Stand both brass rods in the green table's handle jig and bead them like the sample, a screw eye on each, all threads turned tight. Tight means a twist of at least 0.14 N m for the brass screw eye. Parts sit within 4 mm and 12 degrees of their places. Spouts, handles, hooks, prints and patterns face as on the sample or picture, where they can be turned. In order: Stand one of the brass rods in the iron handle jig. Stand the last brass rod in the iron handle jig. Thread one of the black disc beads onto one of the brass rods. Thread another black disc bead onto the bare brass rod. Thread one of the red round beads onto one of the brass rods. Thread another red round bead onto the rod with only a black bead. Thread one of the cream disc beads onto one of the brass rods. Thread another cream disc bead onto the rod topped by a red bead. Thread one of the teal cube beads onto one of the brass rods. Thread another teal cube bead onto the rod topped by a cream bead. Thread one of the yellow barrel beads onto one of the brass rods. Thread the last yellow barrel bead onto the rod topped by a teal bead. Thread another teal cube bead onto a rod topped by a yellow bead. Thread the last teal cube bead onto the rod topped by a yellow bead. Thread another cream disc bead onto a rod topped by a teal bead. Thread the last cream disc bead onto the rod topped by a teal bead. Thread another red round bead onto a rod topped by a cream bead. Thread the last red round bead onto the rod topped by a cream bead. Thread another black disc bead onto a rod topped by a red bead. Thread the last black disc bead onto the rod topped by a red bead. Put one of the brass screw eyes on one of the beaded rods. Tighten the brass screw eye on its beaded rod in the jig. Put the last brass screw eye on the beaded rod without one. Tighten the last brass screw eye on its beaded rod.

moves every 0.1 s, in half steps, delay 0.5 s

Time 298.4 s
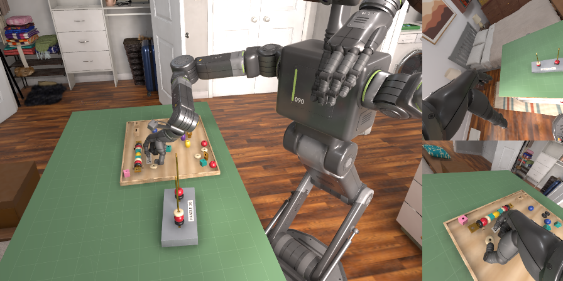C530 R448654473477595479434500576022t516521606i517573608m506543574r490540566l479539559e474593539 L559553386500600500577500564096t515512623i521394624m504394625r487393622l472396602e636544367

R502498498
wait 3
R500510502
R500520502
R500530502
R500528502
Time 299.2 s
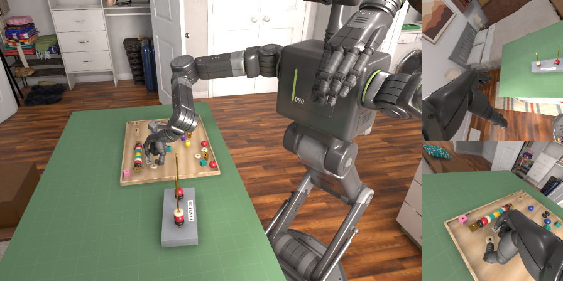C530 R448654473477595480434500575022t516521606i517573608m506543574r490540566l479539559e474593539 L559553386500600500577500564096t515512623i521394624m504394625r487393622l472396602e636544367

R500524502e500504494
R500518502
R500508500
hold
hold
hold
